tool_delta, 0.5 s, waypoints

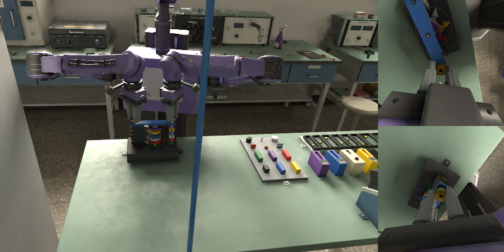R -178 532 949, 0 100 1, -75 0 66, 23. L -36 531 970, 0 100 0, 38 0 93, 23. Base. Camera 698, 3 51 86, 100 -5 0

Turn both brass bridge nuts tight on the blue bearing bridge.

R501500499501501603477 L500500499500501655477 B500500500
